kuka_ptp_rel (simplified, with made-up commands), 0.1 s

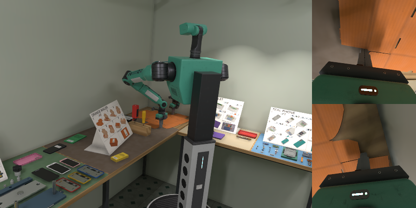R joints 71 22 -112 49 88 -44 9, 759 -245 14, 23 2 -97, 41 -91 8, 0. L joints 75 14 -125 98 67 -54 121, 438 30 12, -1 -1 -100, 43 -90 0, 0. Torso joints 842. Base. Camera -1492 965 801, 88 -40 -26, -39 -92 7

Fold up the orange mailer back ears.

R: PTP_REL {A1 -0.07, A2 0.01, A3 0.18, A4 -0.19, A5 0.28, A6 -0.17, A7 -0.88}
L: PTP_REL {A1 -0.06, A2 -0.33, A3 0.11, A4 -0.26, A5 0.16, A6 -0.34, A7 0.25}
L: GRIP(5.0)
